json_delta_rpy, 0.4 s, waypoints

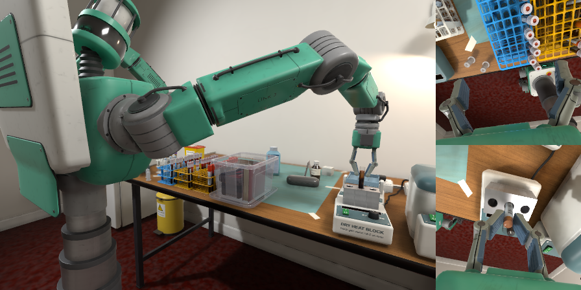R 572 -612 916, -4 0 -100, 12 -99 -1, 15. L 513 217 949, 0 0 -100, 0 -100 0, 116. Base. Camera -270 -650 1099, 80 58 -14, 59 -81 1

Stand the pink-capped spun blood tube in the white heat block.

{"right": {"position": {"x": 0.0, "y": 0.0, "z": -10.0}, "rotation": {"roll": 0.0, "pitch": -0.1, "yaw": 0.0}, "grip": 0.08}, "left": {"position": {"x": 0.0, "y": 0.4, "z": 0.2}, "rotation": {"roll": -0.1, "pitch": 0.0, "yaw": 0.0}}, "base": {"forward": 0.1, "left": -0.2, "turn_left": 0.0}}
